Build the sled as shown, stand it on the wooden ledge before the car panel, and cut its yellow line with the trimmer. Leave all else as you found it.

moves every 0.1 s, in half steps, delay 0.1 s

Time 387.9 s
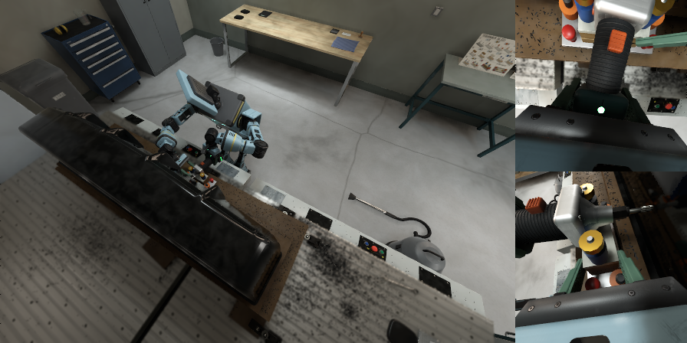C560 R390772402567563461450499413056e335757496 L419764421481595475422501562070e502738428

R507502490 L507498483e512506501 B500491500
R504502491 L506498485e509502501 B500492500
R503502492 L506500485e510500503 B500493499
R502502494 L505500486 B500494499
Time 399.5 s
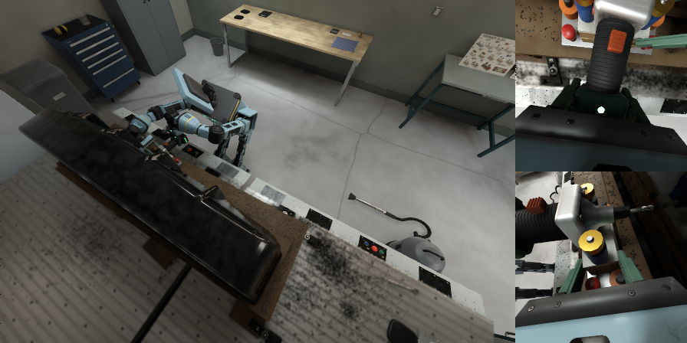C560 R322772442567563461450500413056e293764536 L351764462482595476421501561070e431728449

R502504494 L503500482 B500494500
R502504494 L504500481 B500493500
R503504492e501492498 L507500480 B500492500
R504504491 L508498479 B500491500
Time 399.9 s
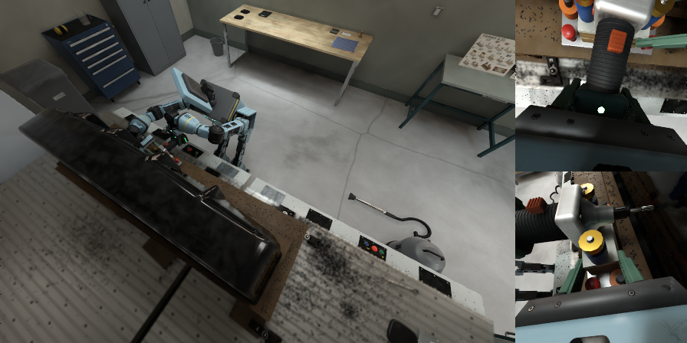C560 R322772442567563461450500413056e292764536 L351764462482595476421500561070e431728449

R507504490 L508498479 B500491500
R507504490 L508500479 B500490500
R508504489 L511500478 B499489500
R509504487 L512500477 B499489500
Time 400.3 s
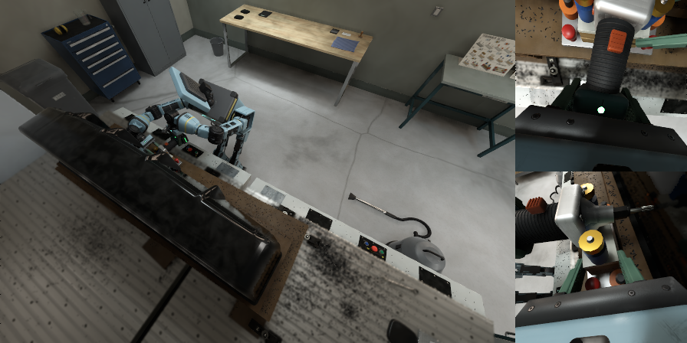C560 R322772442567563461450500413056e289763537 L351764462482595476421501561070e431728448

R511504488 L514500478 B500489500
R512504487 L515500476 B500488500
R514504488 L516498474 B500487500
R515504486 L517498476 B500486501
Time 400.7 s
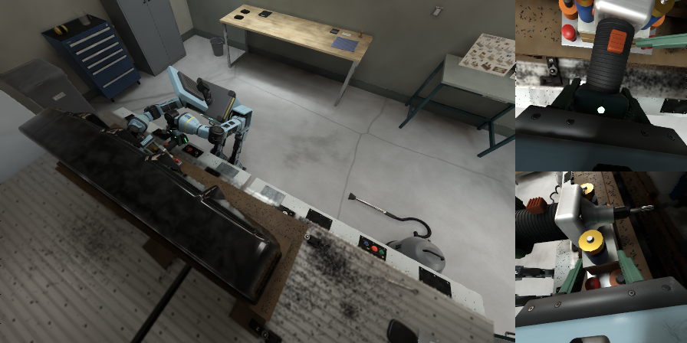C560 R322772442567563461450500413056e286763537 L351764462482595476421500561070e431729448

R516504484 L517500476 B500486501
R516504484 L519500474 B500485500
R517504483 L520500472 B500485500
R517504483 L520500472 B499485500
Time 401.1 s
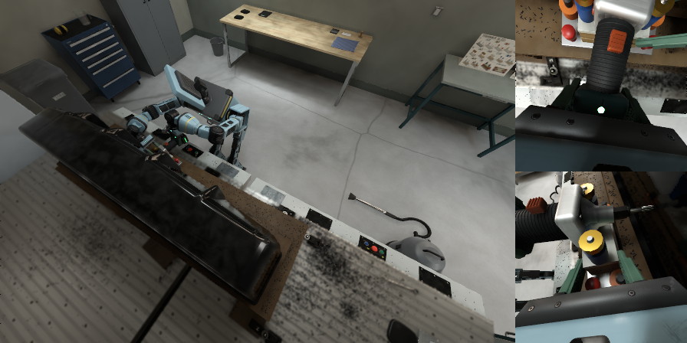C560 R322772442567563461450500413056e283763537 L351764462482595476421500561070e431729449

R518504481e510490485 L520498472e530500489 B499485500
R520504482 L523498472e530502489 B500484500
R520504482 L524500473e530504489 B500484500
R521504481 L523500472e529502491 B500483500
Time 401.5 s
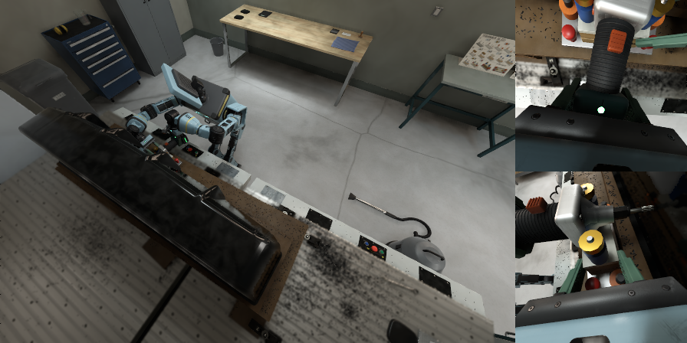C560 R322772442567563461450500413056e279762537 L351764461482595476421501562070e432730450

R521504481 L523498472e529504491 B500483500
R521504481 L523498472e527502493 B500483500
R521504481 L523500472e530504492 B500483500
R521504481 L524500470e531508491 B499483500
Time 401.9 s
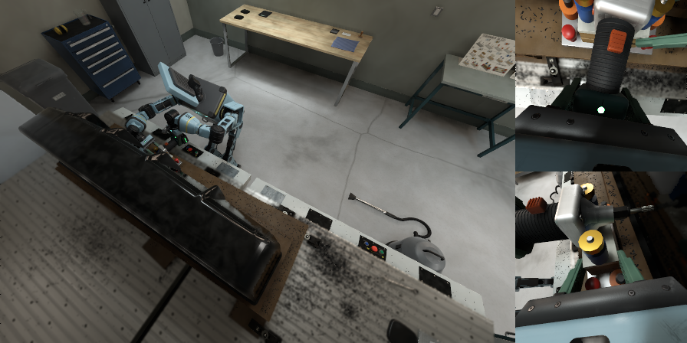C560 R322772442567563461450500413056e276761537 L351764462482595476421501561070e432731452

R522504479 L524500470e530508492 B499483500
R522504479 L524498473e531502495 B500483500
R523504482 L524498473e531504495 B500483500
R522504479 L525500471e531506495 B500483501
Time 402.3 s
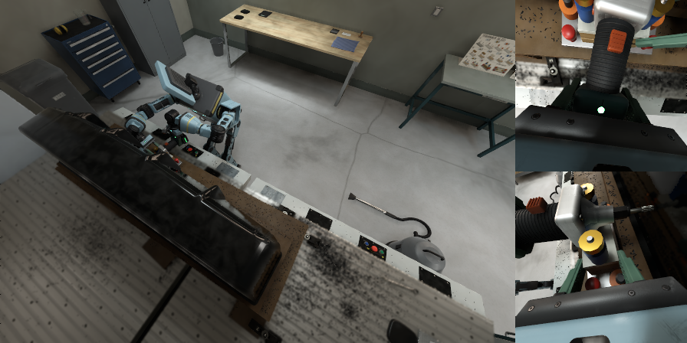C560 R322772442567563461450500413056e273761537 L351764461482595476421501562070e433732454

R522504479 L525500471e531508495 B500483501
R522504479 L525498471e528508495 B500483500
R522504479 L525498471e528502498 B499483500
R522504479 L523500472e528504498 B499484500
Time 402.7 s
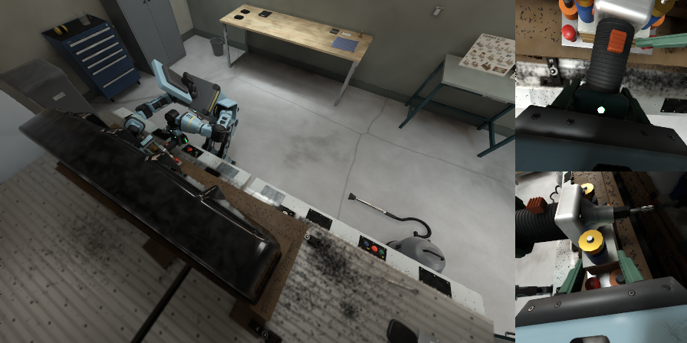C560 R322772442567563461450499413056e270760537 L351764461482595476421500562070e433734458

R521504481 L523500475e528506498 B500484500
R521504481 L524498473e526506499 B500484500
R521504481 L523498475e527504500 B500484500
R521504481 L523500475e527506500 B500485500
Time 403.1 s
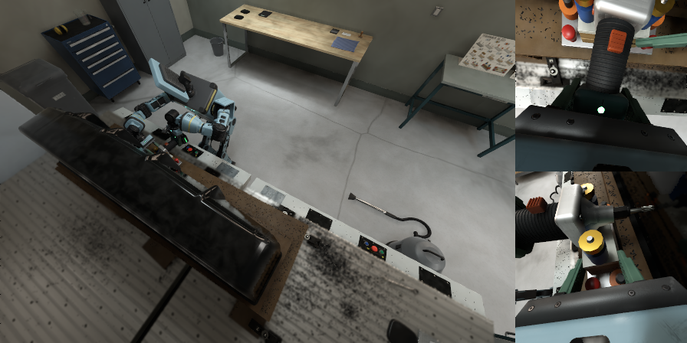C560 R322772443567563461450499413056e269759537 L351764461482595476421501562070e433735460

R518504481 L520500475e524506500 B500485500
R518504481 L520500475e520508500 B499486500
R517504483 L520498475e519504501 B499486500
R517504483 L519500477e525500503 B500486500
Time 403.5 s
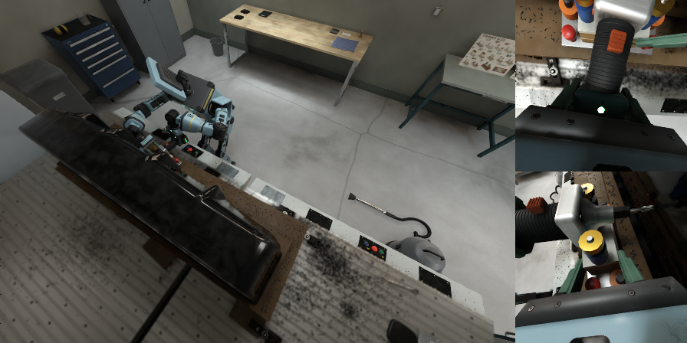C560 R322772443567563461450499413056e268758537 L351764461481595476421501562070e433736463

R516504484 L518500478 B500487500
R516504484 L518500478 B500488500
R513504485 L516500477 B500488500
R513504485 L515500479 B500489500
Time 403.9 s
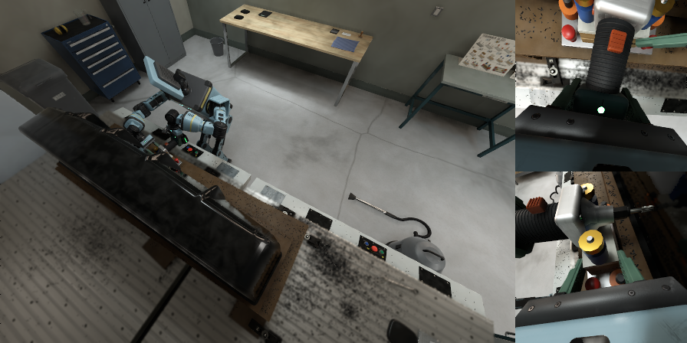C560 R322772443567563461450499413056e268757537 L351764461481595476422500562070e434737467

R512504487 L514500481 B500490500
R510504485 L514500481 B500490500
R509504487 L511500481 B500491500
R509504487 L510500483 B500491501
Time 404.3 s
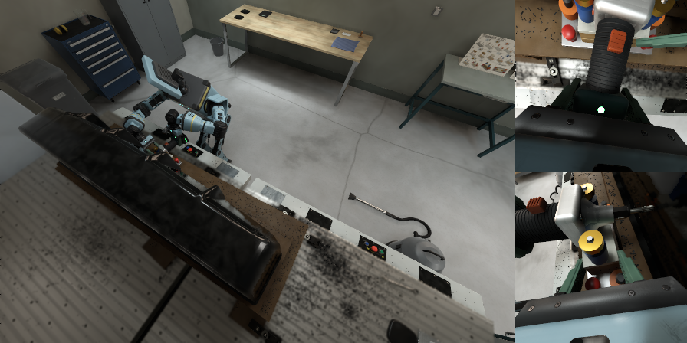C560 R322772443567563461450499413056e268757537 L351764461481595476422500562070e434738470

R508504489 L510500483 B500492500
R507504487 L508500481 B500493500
R505504489 L507500483 B500494500
R504504491 L506500485 B499494500
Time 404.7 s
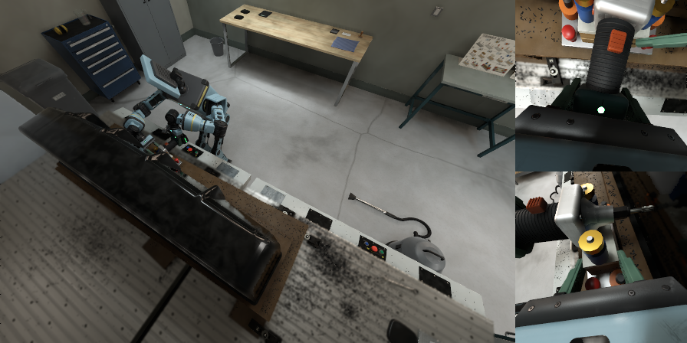C560 R322772443567563461450499413056e268757537 L351764461481595476421501562070e433739472

R503504490 L503500485 B500495500
R500504493 L502500487 B500496500
R500504493 L502500487 B500497500
hold
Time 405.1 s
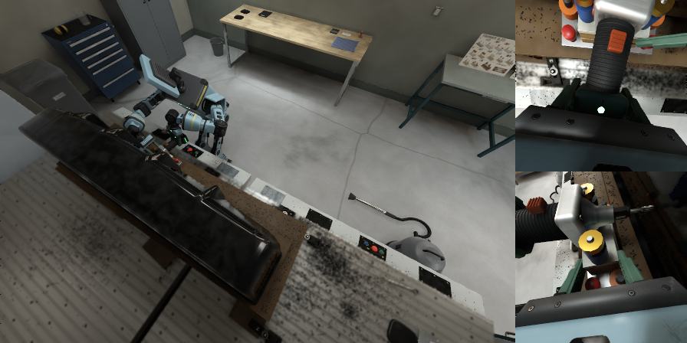C560 R322772443567563461450499413056e269756537 L351764461481595476421500562070e433740474

R496504495 L498500489 B500499500
R496504495 L498500489
hold
hold
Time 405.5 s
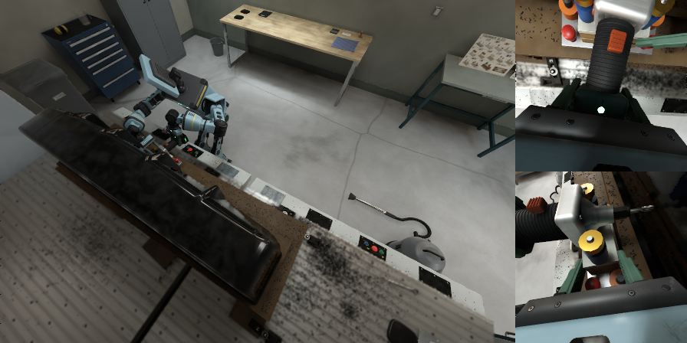C560 R322772443567563461450499413056e269756537 L351764461481595476421501562070e433740474

R491504499 L492496494500498500500
R486504499 L487498491
R482504502 L484498491
R479504502 L484498491
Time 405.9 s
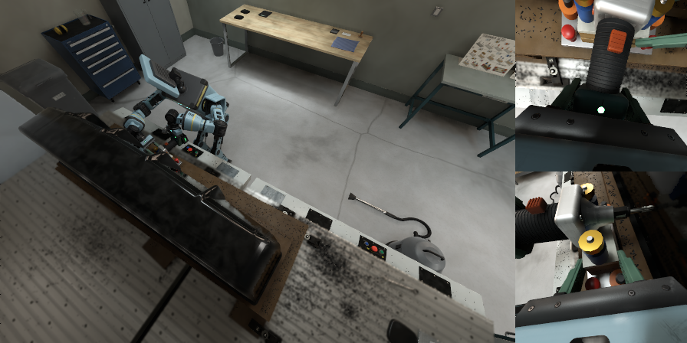C560 R322772443567563461450499413056e269756537 L351764461482595476421501561070e432740474

R478504504 L480498493
R474504506 L479498495
R470504508 L475498497
R470504508 L474500496
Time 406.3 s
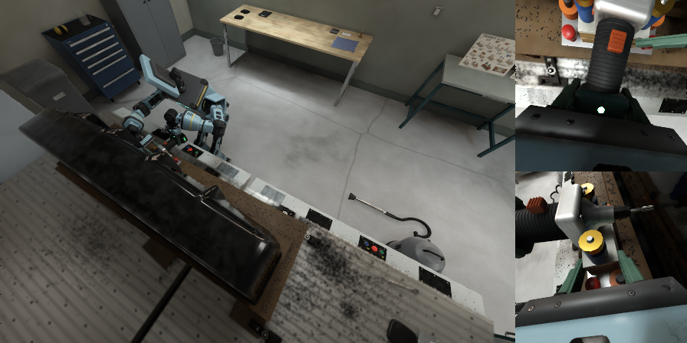C560 R320772444567563461450499413056e267757538 L349764463482595476421500561070e431739473

R470504508 L474500496
R470504508 L474498496
R470504508 L474498496
R470504508 L474498496
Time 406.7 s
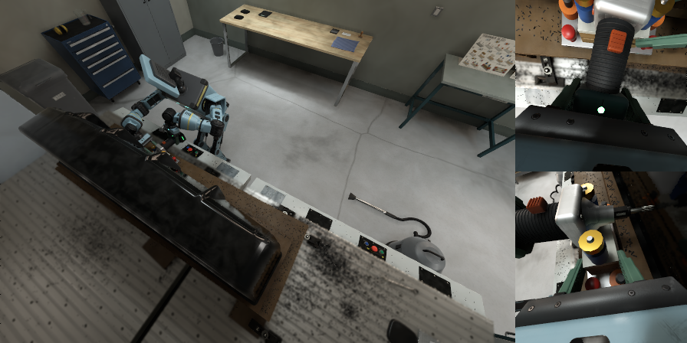C560 R317772446567563461450499413056e263758540 L345764465482595476421500561070e427739473

R470504508 L474498496
R470504508 L474500496
R470504508 L474500496
R470504508 L474498496
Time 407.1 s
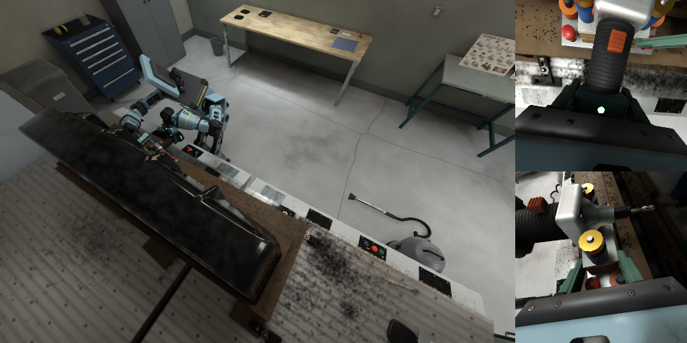C560 R313772448567563461450499413056e260758542 L342764467482595476421500561070e424738472

R470504508 L474498496
R470504508 L474498496
R470504508 L474498496
R470504508 L474500496
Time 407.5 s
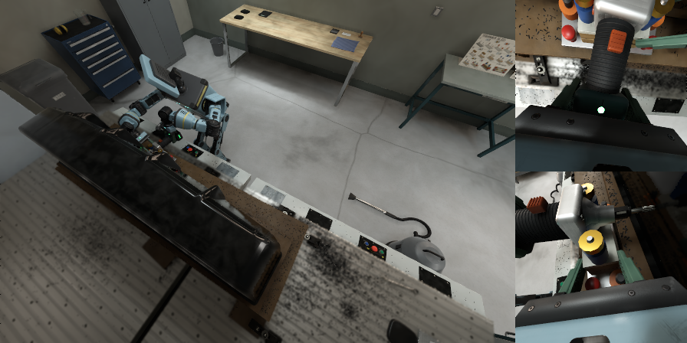C560 R310772450567563461450499413056e257759543 L338764469482595476421500561070e420737472

R470504508 L474500496
R470504508e482496512 L472498497
R469504509e481498513 L472498497
R470504508e482498514 L474498496
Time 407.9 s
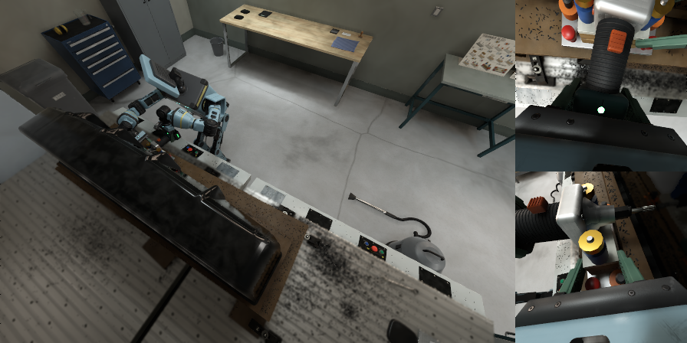C560 R306772452568563461450499413056e253759545 L335764471482595476421500561070e417736472

R470504508 L474498496
R470504508 L474498496
R470504508 L474500496
R470504508 L474498496
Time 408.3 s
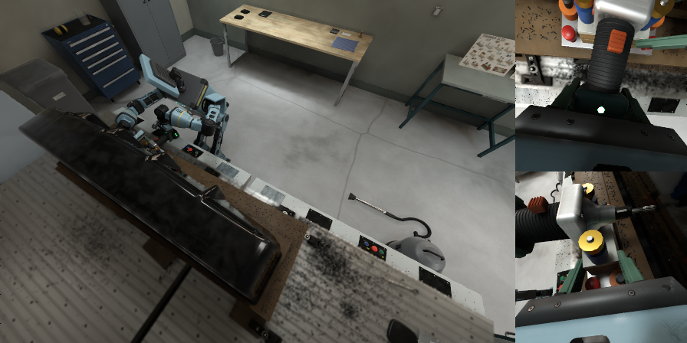C560 R303772454568563461450499413056e250759548 L331764473482595476421500561070e413735472

R470504508 L474498496
R470504508 L474498496
R470504508 L474498496e482496502
R470504508 L474498496e483494503
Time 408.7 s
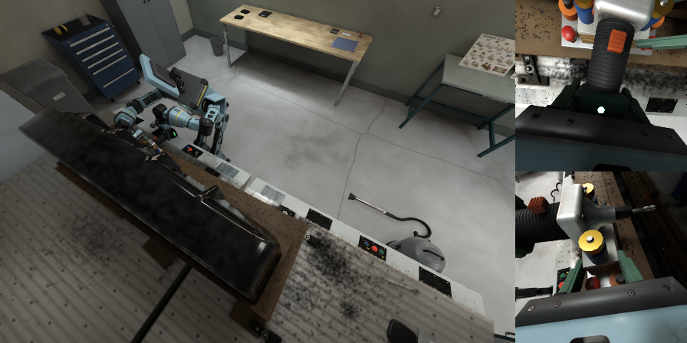C560 R299772456568563461450499413056e248760550 L328764475482595476421501561070e410735472

R470504508 L474498496e483494503
R470504508 L474500496e482496502
R470504508 L474500496e483494503
R470504508 L474498496e482498502
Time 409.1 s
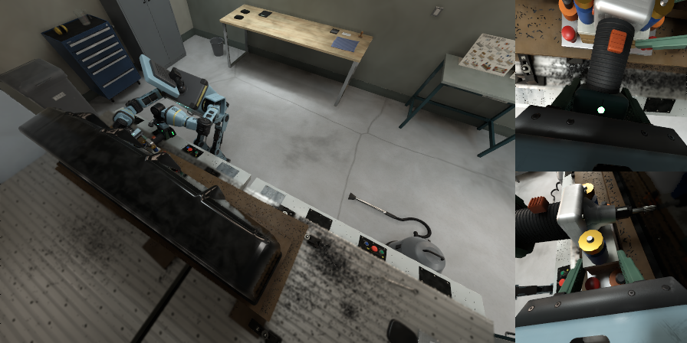C560 R296772458568563461450499413056e245761552 L324764477482595476421500561070e405733473

R470504508 L474498496e482498502
R470504508 L474498496e483496503
R470504508 L474500496e482500502
R471504509 L474500496e483498503
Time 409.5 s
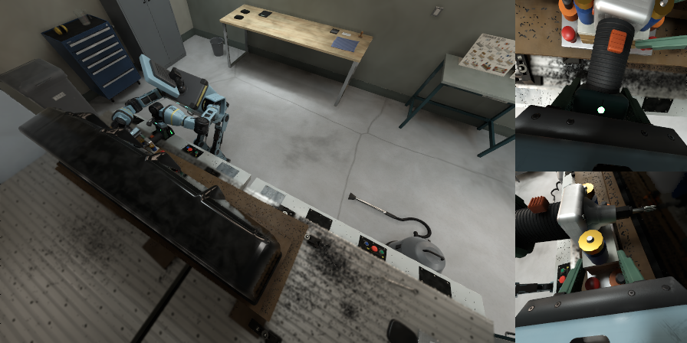C560 R293772460568563461450500413056e243761554 L321764479482595476421500561070e403733473

R471504509 L474498496e485494504
R470504508 L474498496e485494504
R470504508 L474498496
R473504507 L475500494
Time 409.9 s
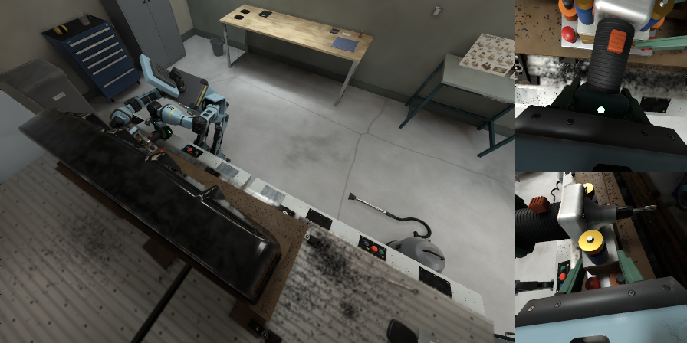C560 R289772462568563461450500413056e241762556 L317764481482595476421500561070e399732474

R477504505 L481500492
hold
L491498486
hold
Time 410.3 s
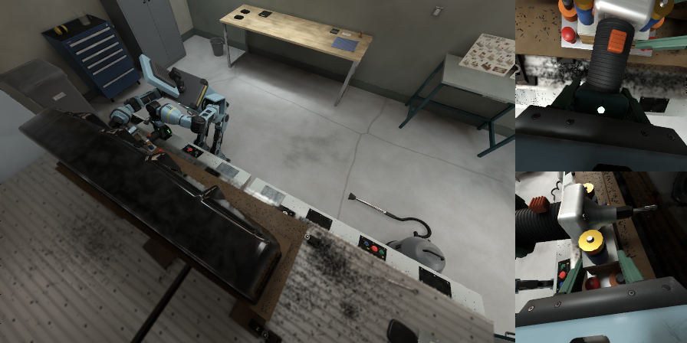C560 R287772463568563461450500413056e240762557 L316764481482595476421500562070e397732474

hold
L491500489
R486504499 L489500492
R484504501 L487498493
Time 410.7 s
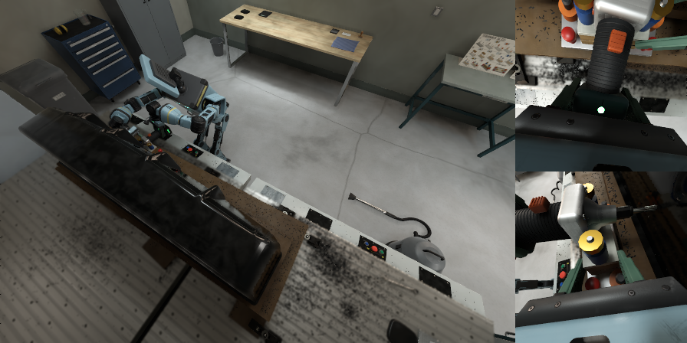C560 R287772463568562461450500413056e240762557 L315764482482595476421500561070e397732474

R480504503 L485498494
R477504505 L482498494
R474504506 L478498496
R474504506 L478498496
